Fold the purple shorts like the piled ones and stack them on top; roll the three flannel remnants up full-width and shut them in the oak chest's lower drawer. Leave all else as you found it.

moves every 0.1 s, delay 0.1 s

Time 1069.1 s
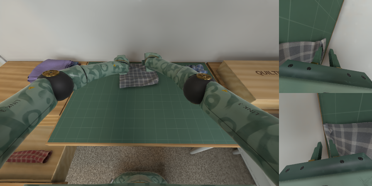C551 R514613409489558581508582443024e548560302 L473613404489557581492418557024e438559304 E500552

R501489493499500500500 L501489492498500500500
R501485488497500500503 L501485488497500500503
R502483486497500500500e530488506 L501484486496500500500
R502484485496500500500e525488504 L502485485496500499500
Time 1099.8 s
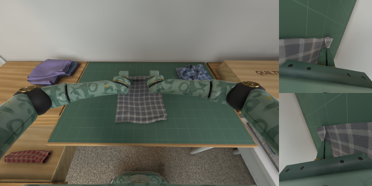C551 R521618372500559581500581441002e585565298 L482617372500559581500419559002e418569297 E500552

R500499500501500500511 L500499499500500500511
hold
R500499499500500500500
R500497496499500500500 L500499496499500500500
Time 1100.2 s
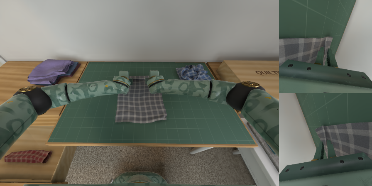C551 R521617372500558581500581442013e585565298 L482617373500558581500419558013e418569297 E500552

R500495492498500500500 L500496492498500500500
R500493490498500500500 L500494490498500500500
R500493490498500500503 L500493490498500500503
R500493493495500500500 L500493492495500500500
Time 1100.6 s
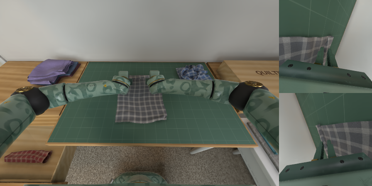C551 R521616369500560580500580440016e586565298 L482615370501560580500420560013e417568296 E500552

R500492496491500500503 L500492496491500500503e500487506
R500491499489500500500 L500491499489500500500
R500491499489500500503 L500491500489500500503
R499491499489500500500 L500491499489500500500
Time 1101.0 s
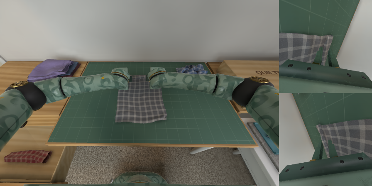C551 R521612368500570572500572430022e587561299 L482612368501570572500428570022e416564298 E500552

R499491499489500500505 L500491499489500500506
R499493494488500500500 L500493495488500500500
R498494488488500500506 L502494488488500500505
R498495484487500500500 L502495484487500501500
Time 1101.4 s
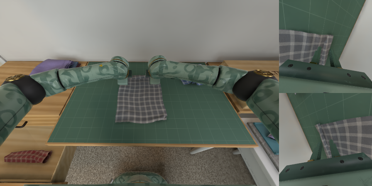C551 R521609366500581559500559419033e585556300 L482609367501581559500441581033e417559300 E500552

R497495483487500500505e497488503 L503495483487500501505
R497496483487500500500e497488503 L502496483487499500500
R497496483487500500500 L502496483488499500500
R498496487491500500500 L501496488491500500500
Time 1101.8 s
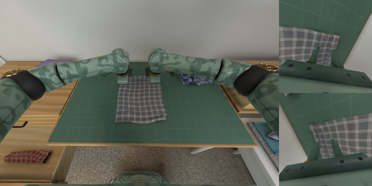C551 R520608359500590543500543410038e584552302 L483607360500590543500457590038e419556301 E500552

L501498494
hold
hold
R501499487496500500500 L500499487496500500500
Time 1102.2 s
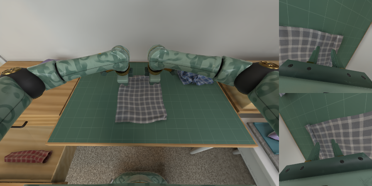C551 R519607357500593538500538407038e584551302 L483607357500593538500462593038e419554302 E500552

R503498474493500500500 L500498474493500500500
R504497468492500500500 L499497468492500500500
R503498468492500500500 L499497468492500500500
R502498468491500500500 L500498468491500500500
